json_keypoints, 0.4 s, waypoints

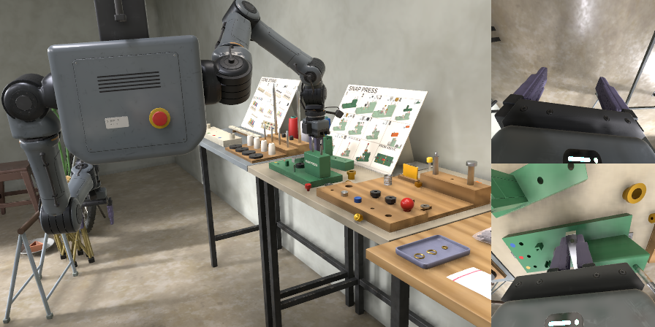R 320 -566 871, 0 0 -100, -97 -24 0, 17. L 469 220 673, 0 0 -100, 0 100 0, 94. Base. Camera -1126 -71 1268, 95 -16 -26, -19 -98 -7
{"right": {"points": [320.7, -566.7, 991.2, 338.3, -562.0, 871.2, 302.3, -570.8, 871.3]}, "left": {"points": [468.8, 220.3, 792.5, 468.8, 277.3, 672.5, 468.8, 163.3, 672.5]}, "base": [0.0, 0.0, 0.000]}

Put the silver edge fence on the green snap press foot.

{"right": {"points": [320.3, -560.6, 985.7, 329.6, -557.8, 865.6, 310.2, -562.5, 865.7]}, "left": {"points": [468.7, 220.4, 792.5, 468.7, 277.4, 672.5, 468.7, 163.4, 672.5]}, "base": [-0.1, 0.0, 0.000]}
